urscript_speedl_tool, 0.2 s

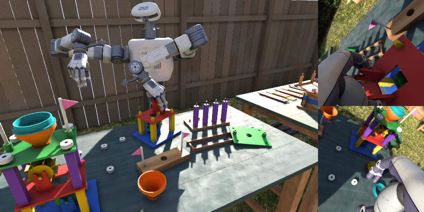R -354 228 828, 0 100 0, 5 0 -100, 52, tips 15 13 124, 24 80 125, 6 80 125, -10 40 66, -21 39 60. L -17 370 855, 20 96 20, -69 0 73, 54, tips 16 -11 125, 24 -80 126, 7 -80 125, -10 -43 56, -22 -42 51. Base. Camera 529, -1 40 92, 100 4 0

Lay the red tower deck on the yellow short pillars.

speedl(in_tool([-0.024, 0.066, -0.033, 0.00, 0.00, 0.15]), a=5) # right
rq_move(97) # right
set_thumb([0.000, -0.018, 0.000]) # right
set_index([0.000, 0.018, 0.000]) # right
set_middle([0.000, 0.021, 0.000]) # right
set_ring([0.000, 0.000, 0.000]) # right
set_little([0.000, 0.000, 0.000]) # right
speedl(in_tool([0.000, 0.000, -0.002, 0.00, 0.00, 0.00]), a=5) # left
rq_move(151) # left
set_thumb([-0.013, 0.105, 0.040]) # left
set_index([0.007, -0.059, 0.012]) # left
set_middle([0.003, -0.059, 0.020]) # left
set_ring([0.000, 0.000, 0.000]) # left
set_little([0.000, 0.000, 0.000]) # left
set_base([0.000, 0.000, 0.00])
